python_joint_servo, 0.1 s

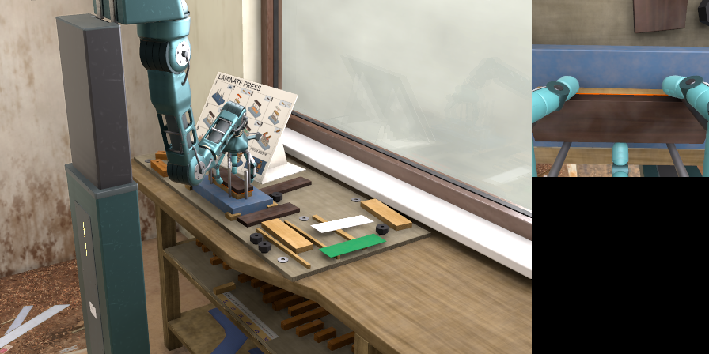R joints -28 5 113 20 -83 152, 392 209 87, 0 1 -100, -50 -87 0, 91, tips 0 -54 153, 47 27 152, -46 27 152. Torso joints 708. Base. Camera -657 -1628 926, 50 78 -37, 84 -54 0
arm.servo_j([-0.486, 0.090, 1.970, 0.357, -1.447, 2.648])
arm.gripper.move(0.091)
arm.move_thumb(0.000, -0.054, 0.153)
arm.move_index(0.047, 0.027, 0.152)
arm.move_middle(-0.046, 0.027, 0.152)
torso.move(0.708)
base.move(0.000, 0.000, 0.000)

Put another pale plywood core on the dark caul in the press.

arm.servo_j([-0.486, 0.117, 2.033, 0.354, -1.531, 2.680])
arm.gripper.move(0.092)
arm.move_index(0.047, 0.027, 0.153)
arm.move_middle(-0.046, 0.026, 0.152)
